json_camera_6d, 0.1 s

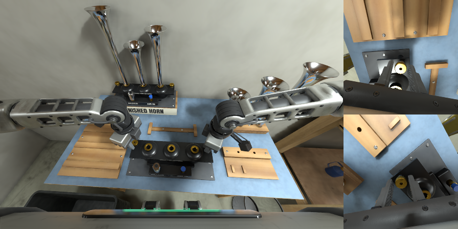R 154 129 472, 0 62 78, -50 68 -54, 35. L -157 116 481, 0 62 79, 35 -74 58, 34. Base. Head 0 52. Camera 517, 0 -62 -78
{"right": {"position": [0.154, 0.129, 0.472], "rotation": [0.864, 0.395, -0.312, -0.503, 0.678, -0.536], "gripper": 0.035}, "left": {"position": [-0.157, 0.116, 0.481], "rotation": [-0.938, -0.271, 0.218, 0.348, -0.738, 0.578], "gripper": 0.034}, "base": [0.000, 0.000, 0.000], "head": [0.000, 0.900]}

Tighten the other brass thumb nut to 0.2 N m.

{"right": {"position": [0.154, 0.129, 0.472], "rotation": [0.914, 0.318, -0.251, -0.405, 0.718, -0.566], "gripper": 0.035}, "left": {"position": [-0.157, 0.116, 0.481], "rotation": [-0.970, -0.188, 0.153, 0.242, -0.763, 0.600], "gripper": 0.034}, "base": [0.000, 0.000, 0.000], "head": [0.000, 0.899]}
